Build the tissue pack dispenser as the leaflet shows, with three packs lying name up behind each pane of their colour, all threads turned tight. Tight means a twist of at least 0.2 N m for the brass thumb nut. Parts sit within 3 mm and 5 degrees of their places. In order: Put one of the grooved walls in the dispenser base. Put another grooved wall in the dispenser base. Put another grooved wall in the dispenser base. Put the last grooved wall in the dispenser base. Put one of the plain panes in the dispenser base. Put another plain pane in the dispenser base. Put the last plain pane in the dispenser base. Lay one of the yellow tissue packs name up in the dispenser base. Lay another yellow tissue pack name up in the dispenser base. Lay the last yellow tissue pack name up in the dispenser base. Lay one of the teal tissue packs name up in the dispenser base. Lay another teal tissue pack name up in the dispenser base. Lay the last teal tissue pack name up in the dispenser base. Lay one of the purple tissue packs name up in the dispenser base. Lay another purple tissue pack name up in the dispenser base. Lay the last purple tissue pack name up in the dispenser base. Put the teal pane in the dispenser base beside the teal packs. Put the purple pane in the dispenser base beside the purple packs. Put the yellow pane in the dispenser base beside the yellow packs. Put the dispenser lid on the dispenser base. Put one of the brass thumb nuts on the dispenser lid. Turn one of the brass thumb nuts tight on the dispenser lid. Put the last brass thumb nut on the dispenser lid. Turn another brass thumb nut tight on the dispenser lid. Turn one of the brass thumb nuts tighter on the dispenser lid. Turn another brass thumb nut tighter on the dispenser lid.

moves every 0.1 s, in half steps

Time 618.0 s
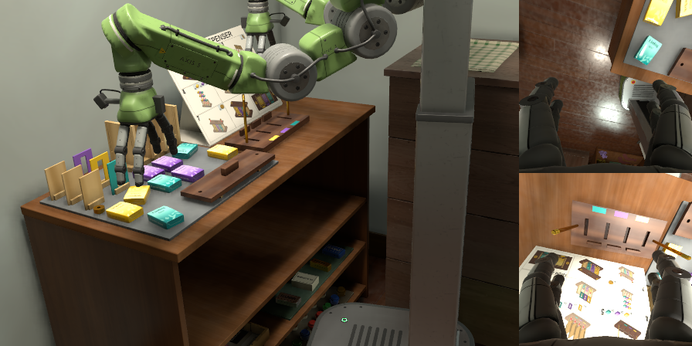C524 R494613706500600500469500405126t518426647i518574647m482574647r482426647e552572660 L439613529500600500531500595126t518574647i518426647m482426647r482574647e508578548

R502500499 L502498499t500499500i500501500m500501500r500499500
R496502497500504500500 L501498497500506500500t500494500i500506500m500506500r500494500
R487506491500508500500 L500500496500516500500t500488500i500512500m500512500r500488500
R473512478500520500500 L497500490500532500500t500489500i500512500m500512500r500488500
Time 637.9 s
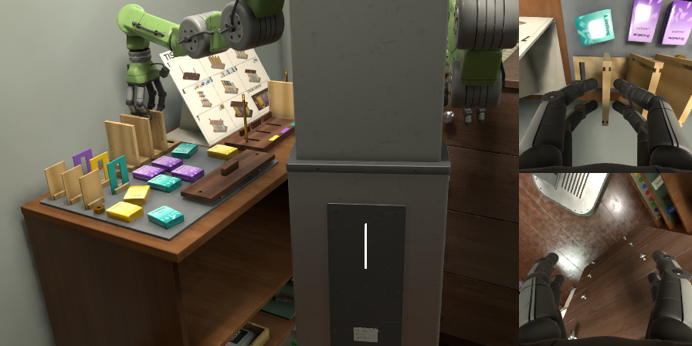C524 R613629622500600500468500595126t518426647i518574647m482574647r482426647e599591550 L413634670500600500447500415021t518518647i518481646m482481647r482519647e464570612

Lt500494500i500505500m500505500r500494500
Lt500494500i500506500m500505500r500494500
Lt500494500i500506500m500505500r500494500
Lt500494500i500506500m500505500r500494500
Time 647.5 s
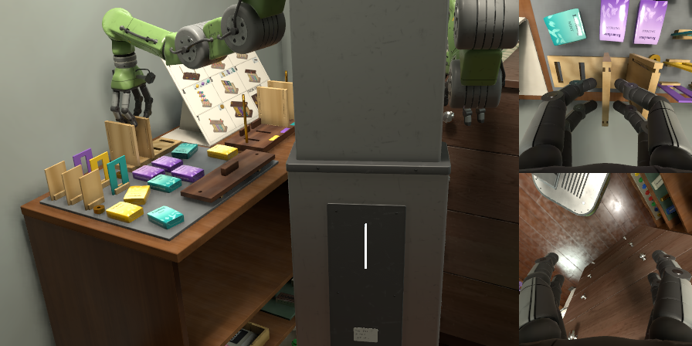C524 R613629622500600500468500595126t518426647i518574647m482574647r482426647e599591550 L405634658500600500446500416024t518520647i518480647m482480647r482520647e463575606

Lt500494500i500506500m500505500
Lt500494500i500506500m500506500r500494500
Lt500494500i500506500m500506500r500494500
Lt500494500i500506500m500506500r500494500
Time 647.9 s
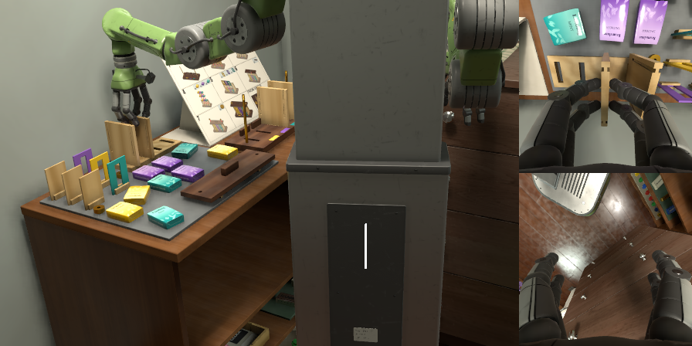C524 R613629622500600500468500595126t518426647i518574647m482574647r482426647e599591550 L405634658500600500446500416010t518512647i518487647m482486647r482513647e463575606

Lt500499499i500502499m500506499r500494499
Lt500496498i500507497m500505498r500495498
Lt500491496i500513494m500511495r500489495
Lt500487494i500518492m500516492r500483492
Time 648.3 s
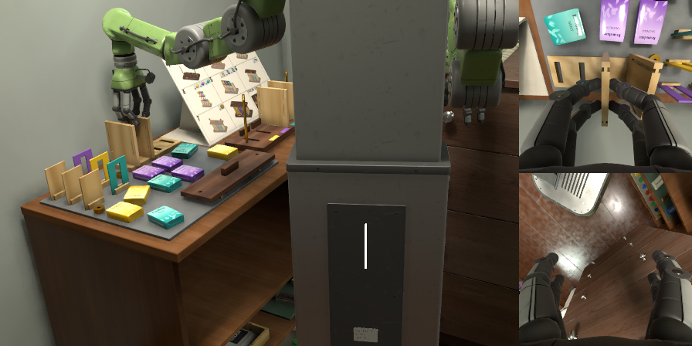C524 R613629622500600500468500595126t518426647i518574647m482574647r482426647e599591550 L405634658500600500446500416006t518510647i518488647m482489647r482511647e463575606

L501496497t500487494i500518492m500517492r500483492
L501482497
L505468497
L519454502500496500500
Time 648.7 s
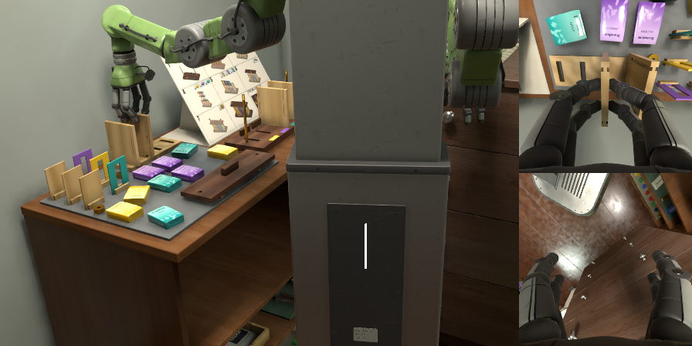C524 R613629622500600500468500595126t518426647i518574647m482574647r482426647e599591550 L406631658500600500446500416005t518509647i518489647m482489646r482510647e463574606

L535446507500492500500
L563448515500486500500
L589458523500482500500
L605470526500478500500
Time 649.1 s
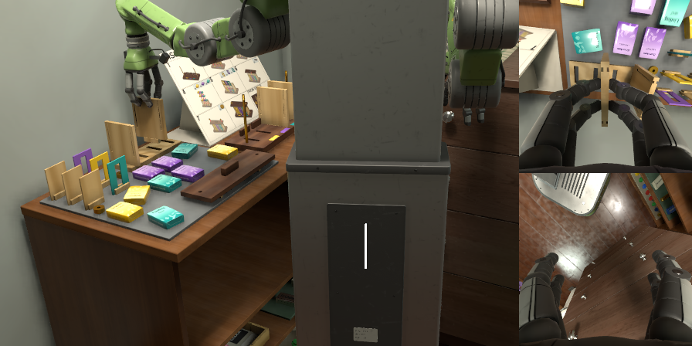C524 R613629621500600500468500595126t518426647i518574647m482574647r482426647e599591550 L417621661499600500454500411005t518509647i518489647m482489646r482510647e469573605

L608476529499478498500
L607482532499480498500
L606484534499480498500
L605486537499484498500
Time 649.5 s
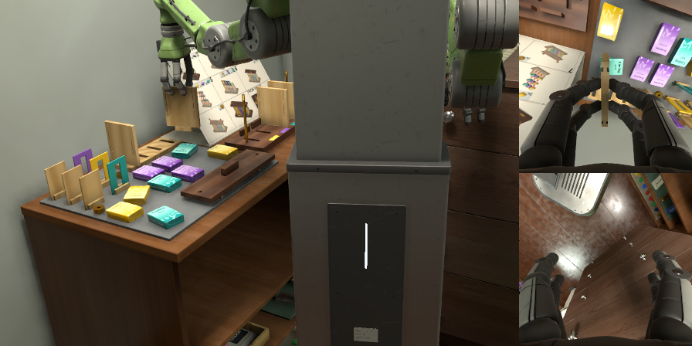C524 R613629622500600500468500595126t518426647i518574647m482574647r482426647e599591550 L440617668499600500468500405005t518509647i518489647m482489646r482510647e480575605

L605488540500488500500
L605492541502496499500
L606498539501504497500
L605502537499514498500
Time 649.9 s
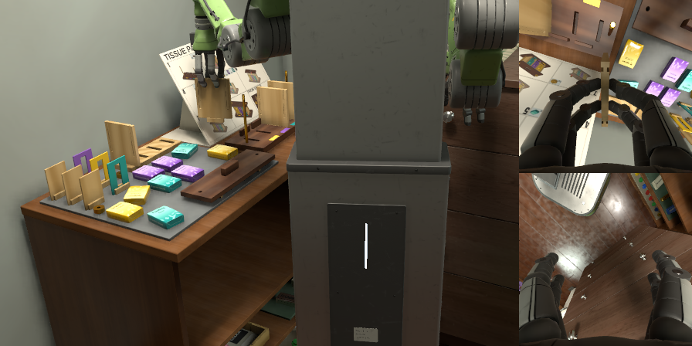C524 R613629622500600500468500595126t518426647i518574647m482574647r482426647e599591550 L461616677499600500472500404005t518509647i518489647m482489646r482510647e488576608

L604508538500520500500
L603514536502524499500
L599520533502524499500
L585530527501522497500
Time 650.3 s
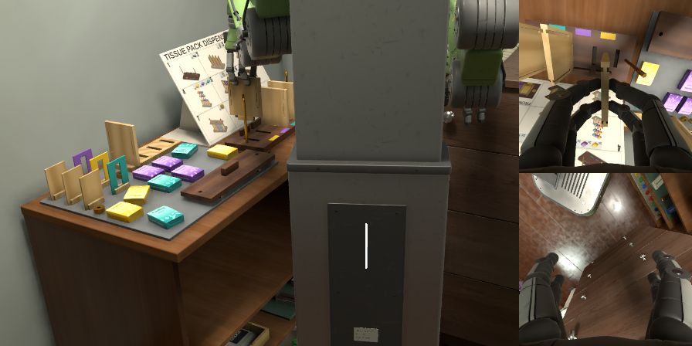C524 R613629622500600500468500595126t518426647i518574647m482574647r482426647e599591550 L483619685499600500457499410005t518509647i518489647m482489646r482510647e495578612

L565538519501518497500
L536540509502512499500
L512534501
L501518497
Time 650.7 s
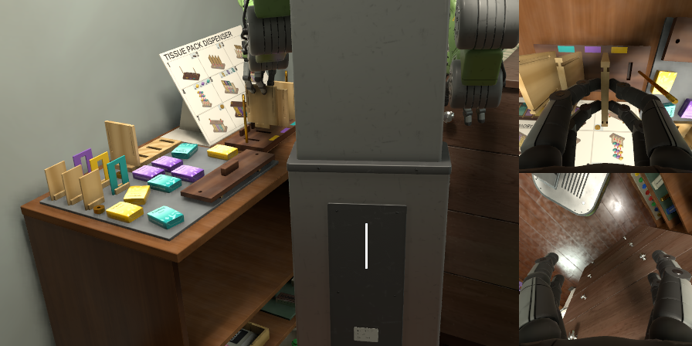C524 R613629622500600500468500595126t518426647i518574647m482574647r482426647e599591550 L492627688499600500449500414005t518509647i518489647m482489646r482510647e499582613

hold
hold
hold
L499502498
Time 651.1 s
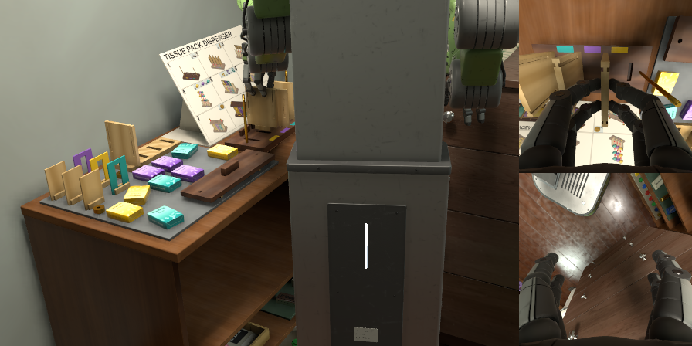C524 R613629621500600500468500595126t518426647i518574647m482574647r482426647e599591550 L492628688500600500449500414005t518509647i518489647m482489646r482510647e499582613

L496506497
L498510496
L501514497
L501518497
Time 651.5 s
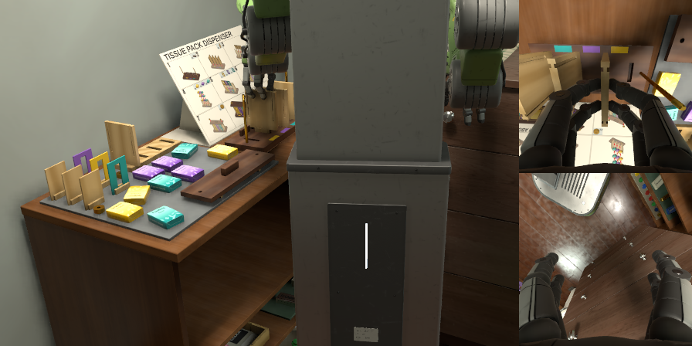C524 R613629622500600500468500595126t518426647i518574647m482574647r482426647e599591550 L492631688500600500449500414005t518509647i518489647m482489646r482510647e499583612

L499520498
L499512498
hold
hold
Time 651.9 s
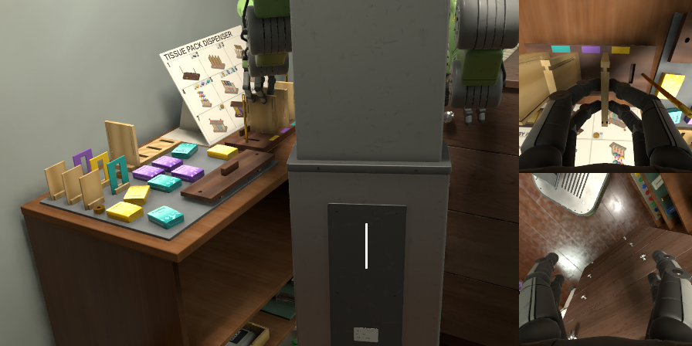C524 R613629621500600500468500595126t518426647i518574647m482574647r482426647e599591550 L491633688500600501449500414005t518509647i518489647m482489646r482510647e499584612

Lt500491496i500514494m500512494r500487494
Lt500497499i500505498m500504498r500496498
Lt500501500i500499500m500499500r500501500
Lt500501500i500499500m500499500r500501500
Lt500502500i500498500m500499500r500502500
Lt500502500i500498500m500498500r500502500
Lt500506500i500495500m500495500r500506500
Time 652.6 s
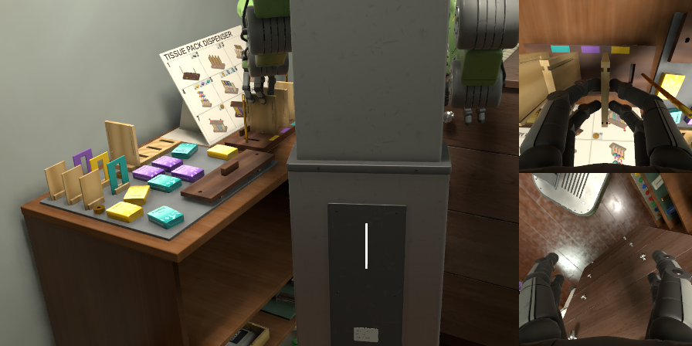C524 R613629622500600500468500595126t518426647i518574647m482574647r482426647e599591550 L491634688500600500449500414011t518512647i518486647m482486647r482513647e499585612

Lt500508500i500494500m500492500r500508500
Lm500494500
Lm500497500
Lr500501500
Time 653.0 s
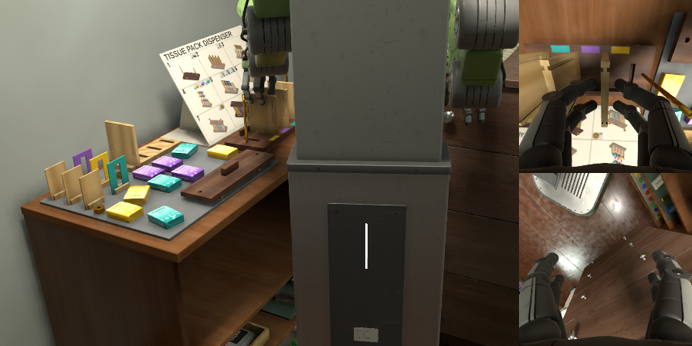C524 R613629621500600500468500595126t518426647i518574647m482574647r482426647e599591550 L491634688500600500449500414024t518520647i518480647m482480647r482520647e498585612

hold
L501496497
L501484497
L499468498499502498500
L486452494
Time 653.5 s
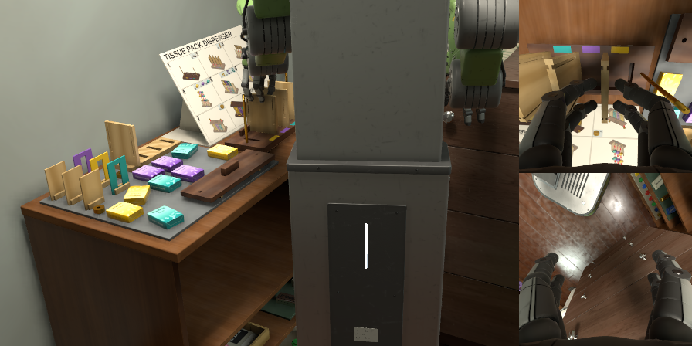C524 R613629622500600500468500595126t518426647i518574647m482574647r482426647e599591550 L491631688500600500449500414024t518520647i518480647m482480647r482520647e498583612

L467444487500502500500
L437452478500504500500
L412464466500504500500
L395478459500504500500
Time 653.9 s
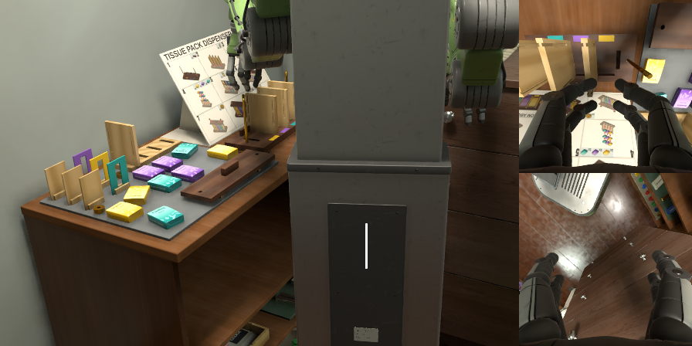C524 R613629622500600500468500595126t518426647i518574647m482574647r482426647e599591550 L479621684501600501447501415024t518520647i518480647m482480647r482520647e494580611

L392486458498504501500
L393492455
L395496451
L396502449
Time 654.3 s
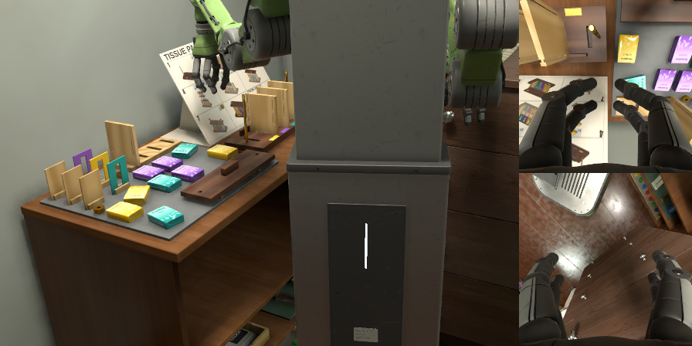C524 R613629622500600500468500595126t518426647i518574647m482574647r482426647e599591550 L457619674501600500445501416024t518520647i518480647m482480647r482520647e486578607

L397504446501498502500
L397504446
L397502446
L398502448498498501500
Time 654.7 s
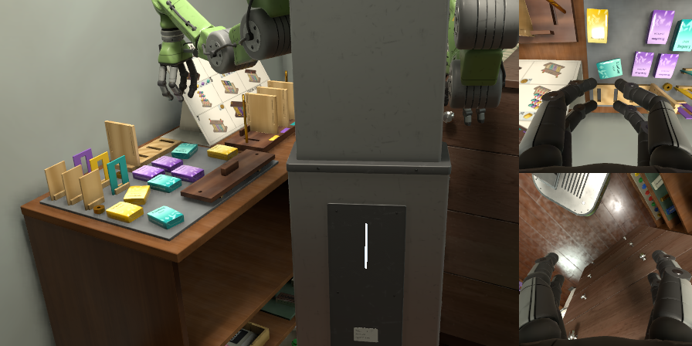C524 R613629621500600500468500595126t518426647i518574647m482574647r482426647e599591550 L435620664501600501446501416024t518520647i518480647m482480647r482520647e478578603

L396504449
L396508449
L397512451
L404518450
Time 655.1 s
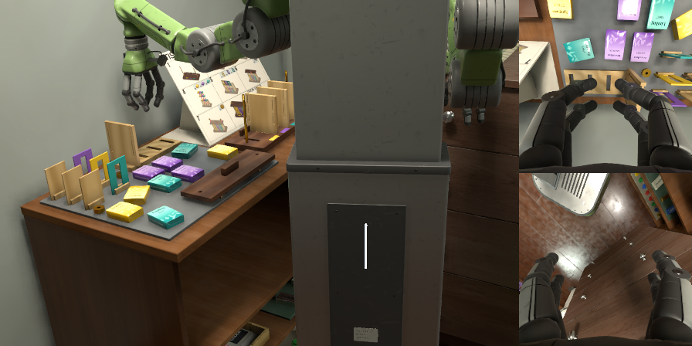C524 R613629622500600500468500595126t518426647i518574647m482574647r482426647e599591550 L413622653501600500446500416024t518520647i518480647m482480647r482520647e468576602

L412520454
L434518466
L458514478
L484506490
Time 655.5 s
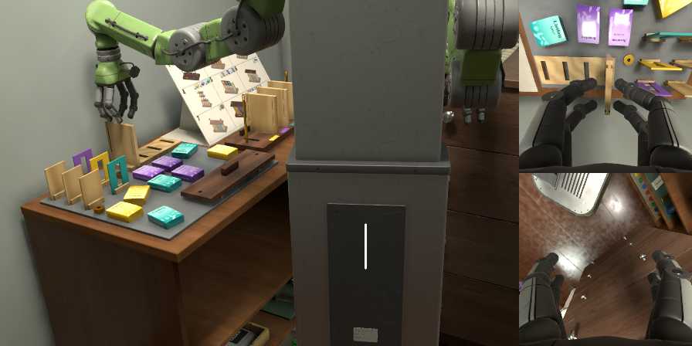C524 R613629621500600500468500595126t518426647i518574647m482574647r482426647e599591550 L398627646501600500446500416024t518520647i518480647m482480647r482520647e459575601

L498500496
hold
hold
L501512497
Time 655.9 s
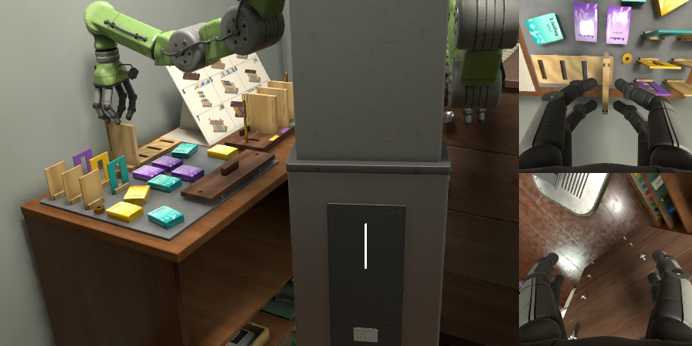C524 R613629622500600500468500595126t518426647i518574647m482574647r482426647e599591550 L398627646500600500446500416024t518520647i518480647m482480647r482520647e459575601

L501524497
L502530499501500502500
L502526499
L504518498
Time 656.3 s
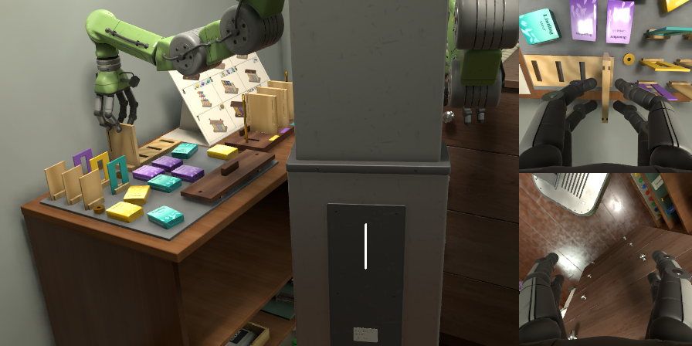C524 R613629622500600500468500595126t518426647i518574647m482574647r482426647e599591550 L398633646500600500447500416024t518520647i518480647m482480647r482520647e460577601

hold
hold
hold
Lt500494500i500506500m500505500r500494500
hold
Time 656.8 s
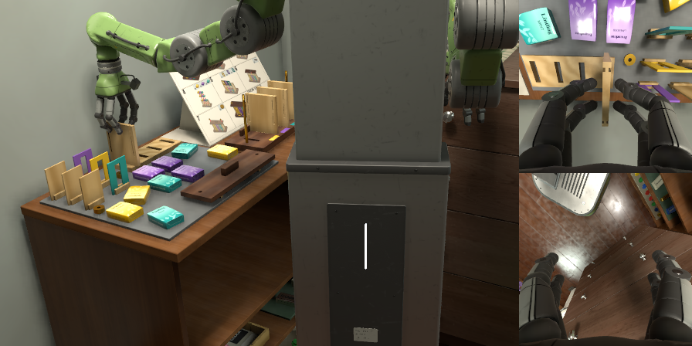C524 R613629622500600500468500595126t518426647i518574647m482574647r482426647e599591550 L398634646500600500446500416022t518519647i518481647m482481647r482519647e460578600

Lt500494500i500507500m500505500r500494500
Lt500494500i500507500m500505500r500494500
Lt500494500i500507499m500505500r500494500
Lt500494500i500507499m500505500r500494500
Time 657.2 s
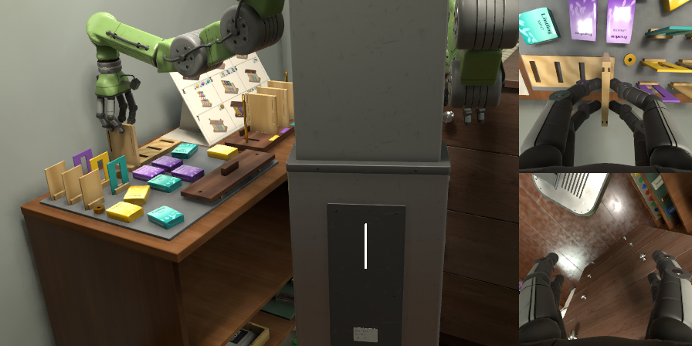C524 R613629622500600500468500595126t518426647i518574647m482574647r482426647e599591550 L398634646500600500446500416008t518512647i518488648m482486647r482513647e460578600

Lt500500499i500502499m500506500r500497499
Lt500495497i500509496m500506497r500493497
Lt500490495i500515493m500512494r500487494
Lt500486494i500519491m500516492r500482491
L501490497
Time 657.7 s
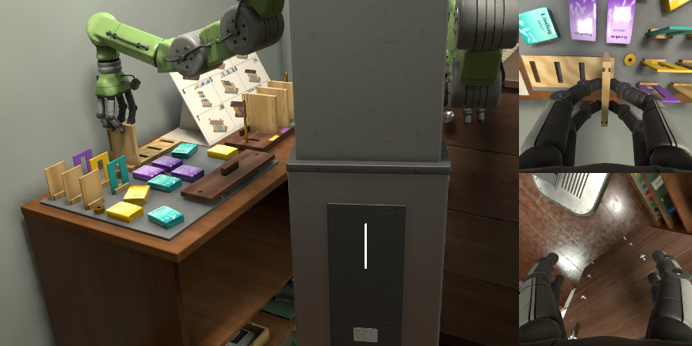C524 R613629622500600500468500595126t518426647i518574647m482574647r482426647e599591550 L398634646500600500446500416005t518510647i518489647m482489646r482510647e460578600

L503474496
L512456501500498500500
L529444508500494500500
L555446517500488500500
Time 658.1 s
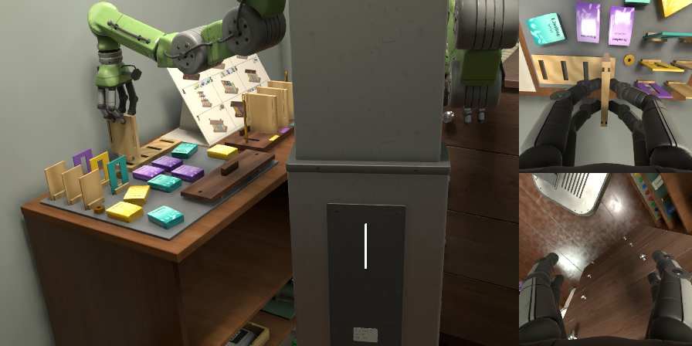C524 R613629622500600500468500595126t518426647i518574647m482574647r482426647e599591550 L400626646500600500448500414005t518510647i518489647m482489646r482510646e461576601

L582456526500482500500
L601466537500478500500
L608474542499478498500
L609480544501480497500
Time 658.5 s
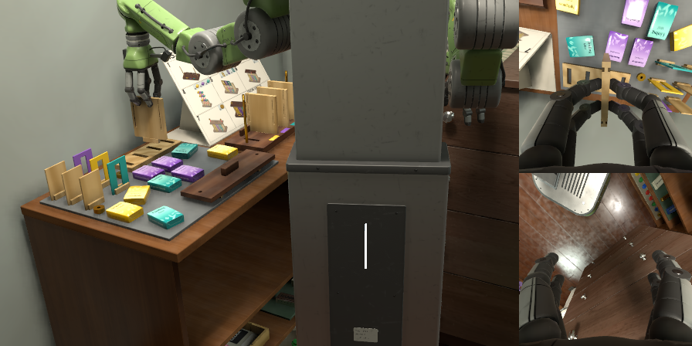C524 R613629622500600500468500595126t518426647i518574647m482574647r482426647e599591550 L416619653499600500459500409005t518510647i518489647m482489646r482510646e472577601

L606484548501484497500
Re500502500 L605486553499488498500e542490513
L602486557499490498500e538486517
L599486560
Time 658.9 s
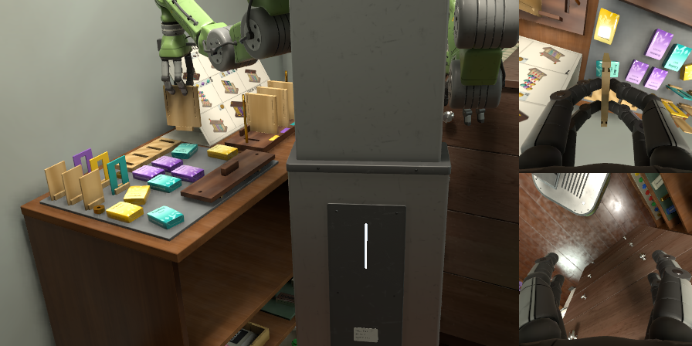C524 R613629622500600500468500595126t518426647i518574647m482574647r482426647e599591550 L441616665499600500470500405005t518510647i518489647m482489646r482510646e481576603

L597486561502500499500
L601488559502506499500
L604490551500512500500
L606492530499516498500
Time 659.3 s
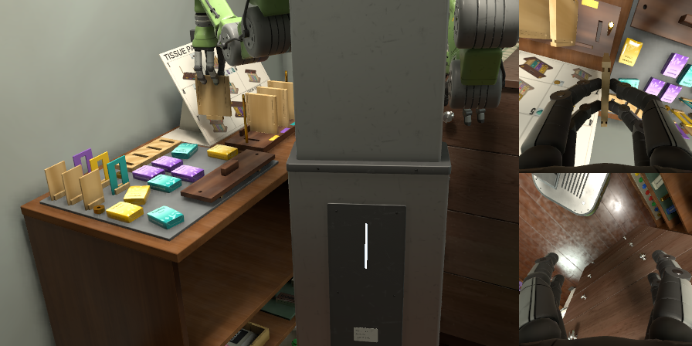C524 R613629622500600500468500595126t518426647i518574647m482574647r482426647e599591550 L461614678499600500467499406005t518510647i518489647m482489646r482510646e488575610

L613498502501518497500
L610504474502518499500
L607508454502518499500
L593510445499516498500
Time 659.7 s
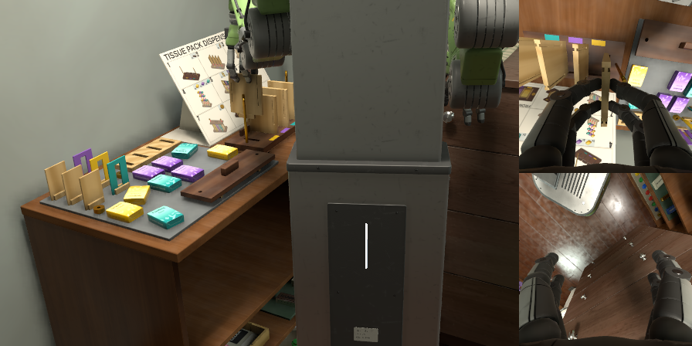C524 R613629622500600499468500595126t518426647i518574647m482574647r482426647e599591550 L482614677499600500456500410005t518510647i518489647m482489646r482510646e497578603

L577510444499512498500
L550508457499508498500
L519506479499506498500
L483504506
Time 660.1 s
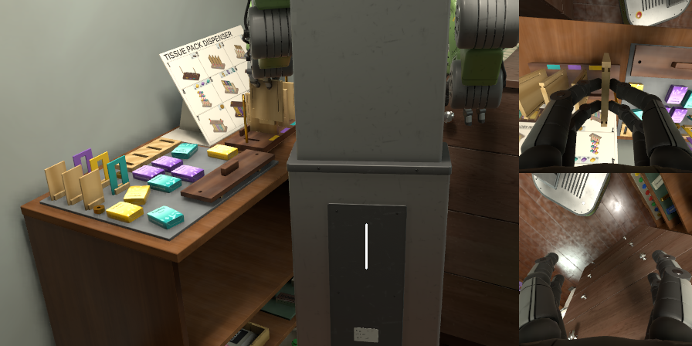C524 R613629621500600500468500595126t518426647i518574647m482574647r482426647e599591550 L496616667499600500449500414005t518510647i518489647m482489646r482510646e501581595

L453506526
L442508531
L450512525
L467522514
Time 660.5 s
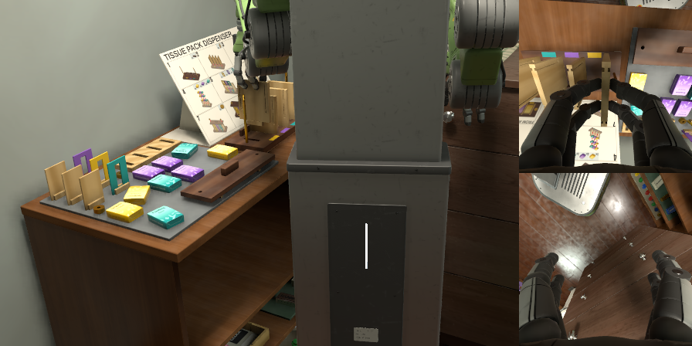C524 R613629622500600500468500595126t518426647i518574647m482574647r482426647e599591550 L486619673500600500449500414005t518510647i518489647m482489646r482510646e497581601

L483532506
L494538501
L499536498
L499526498
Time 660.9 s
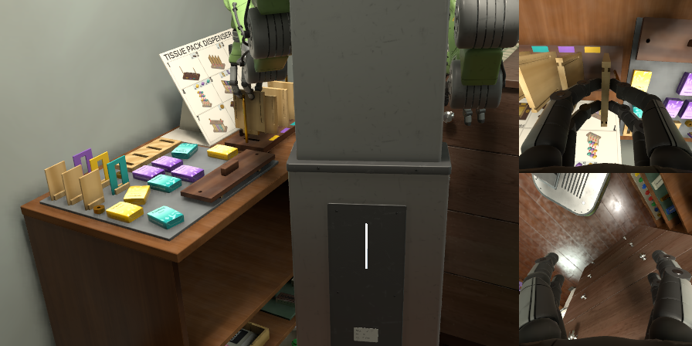C524 R613629621500600500468500595126t518426647i518574647m482574647r482426647e599591550 L484626674500600500449500414005t518510647i518489647m482489646r482510646e497585601

L499512498
hold
L501498497
hold
hold
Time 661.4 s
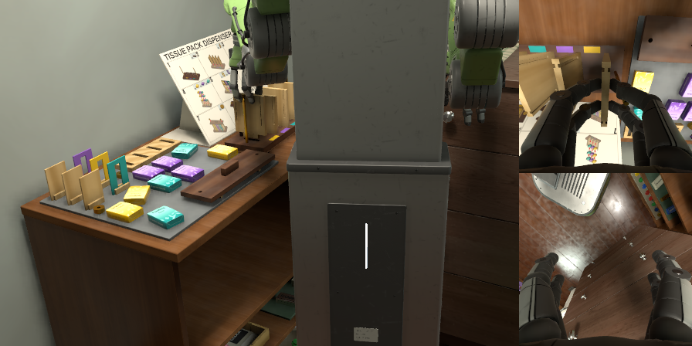C524 R613629622500600500468500595126t518426647i518574647m482574647r482426647e599591550 L483628674500600500449500414005t518510647i518489647m482489646r482510646e497587601

L499500498502496499500
L499504498502494499500
L499504498m500516492r500484493
L502506499
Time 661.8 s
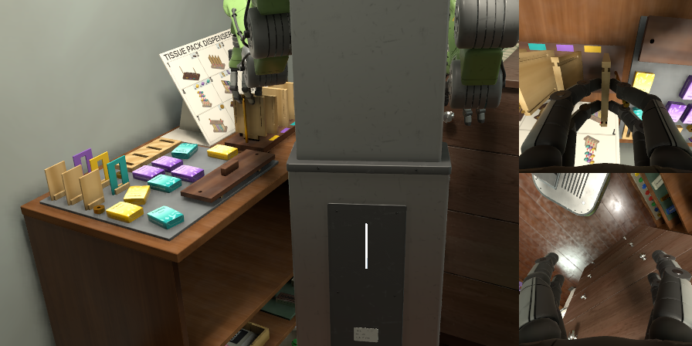C524 R613629622500600500468500595126t518426647i518574647m482574647r482426647e599591550 L483629674500600501451501413005t518510647i518489647m482489646r482510646e497587600

L502510499
L501516497
L501520497
L501516497
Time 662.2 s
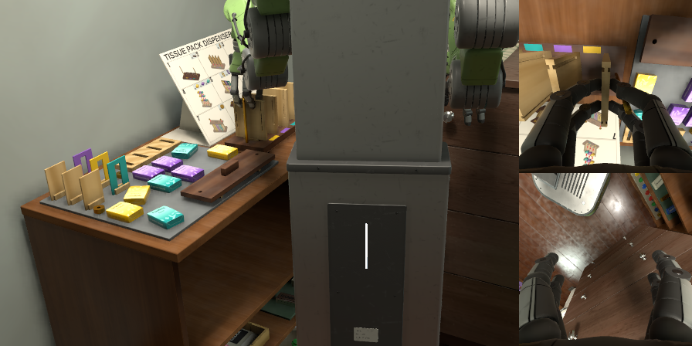C524 R613629622500600500468500595126t518426647i518574647m482574647r482426647e599591550 L483633674500600501451501413005t518510647i518489647m482489646r482510646e497589600

hold
L499500498
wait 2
Lt500494498i500509497m500508497r500492497
Lt500499500i500501500m500501500r500499500
Lt500501500i500499500m500499500r500501500
Lt500502500i500499500m500499500r500501500
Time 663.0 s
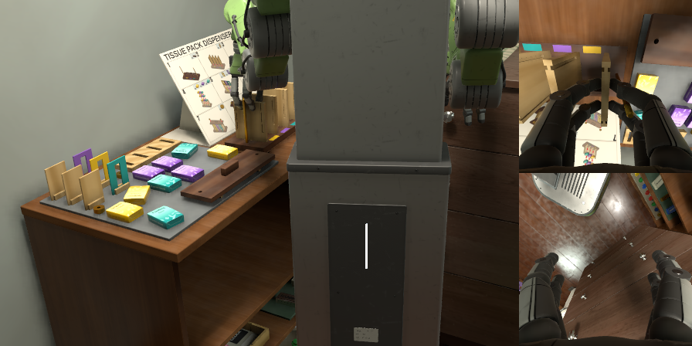C524 R613629621500600500468500595126t518426647i518574647m482574647r482426647e599591550 L483633674500600501451501413007t518511647i518488648m482488647r482511647e497589600

Lt500502499i500498499m500498499r500502499
Lt500503500i500498500m500498500r500503500
Lt500508500i500492500m500492500r500509500
Lt500507500i500493500r500508500
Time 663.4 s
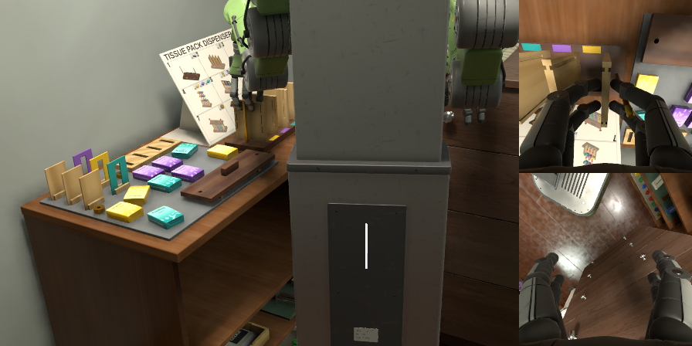C524 R613629622500600500468500595126t518426647i518574647m482574647r482426647e599591550 L483634674500600501451501413014t518515647i518485647m482485646r482515647e497589600

Lm500495500r500505500
Lr500502500
hold
hold
L501484497t500499500i500501499m500501500r500499500
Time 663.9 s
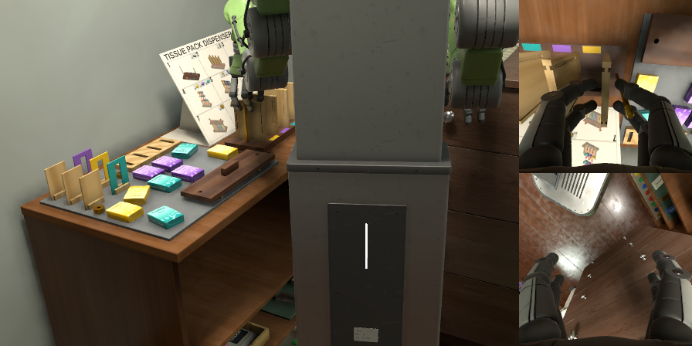C524 R613629621500600500468500595126t518426647i518574647m482574647r482426647e599591550 L483634674500600501451501413024t518520647i518480647m482480646r482520647e497589600

L501466497t500496499i500507498m500505499r500494499
L501442497t500498500i500503500m500502500r500498500
L496428496500502500500t500498499i500502499m500502499r500497499
L479434484500512500500t500494498i500507497m500508497r500492497
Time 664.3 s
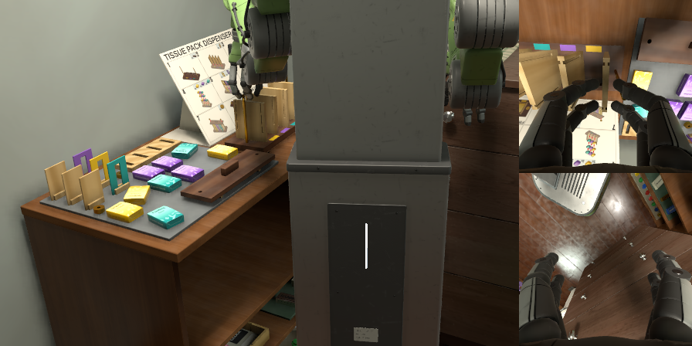C524 R613629622500600500468500595126t518426647i518574647m482574647r482426647e599591550 L483625674500600501451501413018t518518646i518484646m482483646r482517646e497585601

L457452468500522500500t500499500i500501500m500501500r500498500
L433474451498532501500t500496499i500506498m500506498r500494498
L418490438498540501500t500493498i500511497m500510497r500490497
L411502433498544501500t500502502i500497502m500497502r500504502
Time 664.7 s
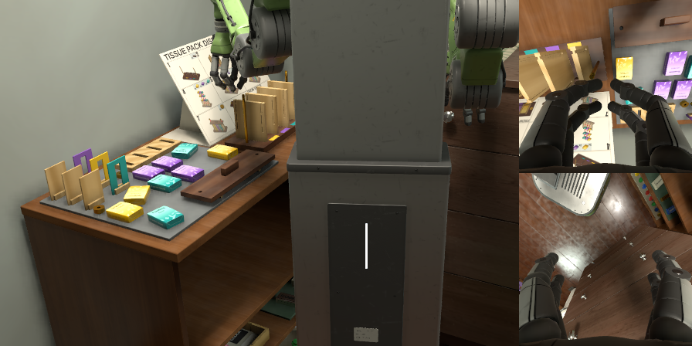C524 R613629622500600500468500595126t518426647i518574647m482574647r482426647e599591550 L473617666500600501436501423010t518514645i518488644m482487644r482511645e494580595

L411508433500544500500t500504502m500494503r500507503
L412514432500544500500t500506502i500491503r500509503
L413516429499544503500
L415518428499542503500
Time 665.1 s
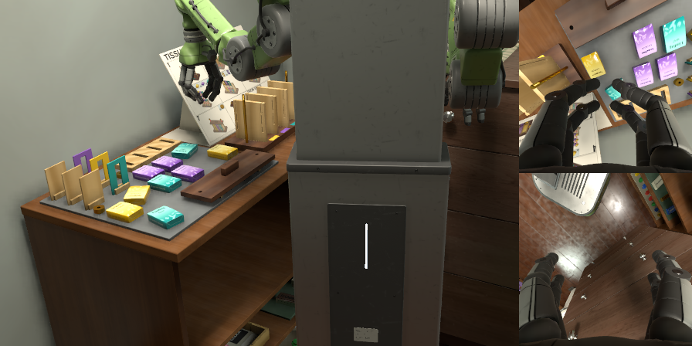C524 R613629622500600500468500595126t518426647i518574647m482574647r482426647e599591550 L452619650501600501413501451016t518516647i518484646m482484647r482516647e491579588

L415520428499542503500
L418524425498540501500
L419524422499540503500
L421524421499540503500
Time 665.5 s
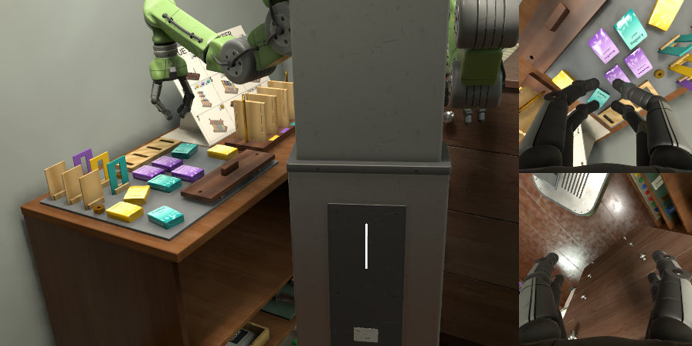C524 R613629622500600500468500595126t518426647i518574647m482574647r482426647e599591550 L435624635501600501402501478017t518517647i518484647m482484647r482516647e488579583

L423524422499540503500
L423524422499540503500
L422522420499540503500
L422522420499540503500
